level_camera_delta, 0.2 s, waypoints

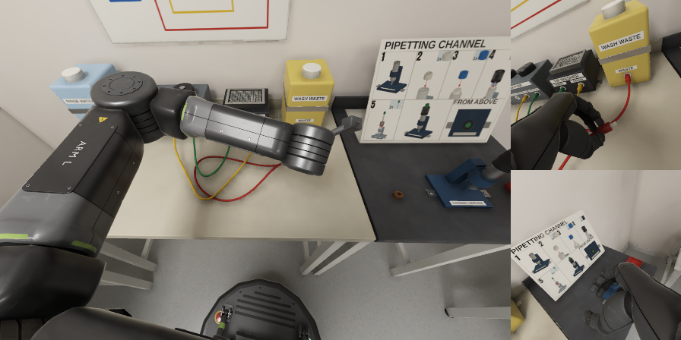R 394 179 220, -31 76 56, 93 13 34, 29, tips 15 25 125, 24 69 125, 7 69 126, -10 41 66, -22 39 59. L 88 400 337, 20 97 16, 39 7 -92, 7, tips 15 -38 123, 24 -61 125, 6 -59 124, -10 -43 56, -22 -42 51. Base. Head 12 46. Camera 482, -2 80 60, 100 3 0

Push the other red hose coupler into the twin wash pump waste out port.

R500500500500501501501t500500500i500500500m500500500r500500498l500500500 L433504514499478496493t503476490i498516495m500511495r500500500l501501501 B500500500 E499497
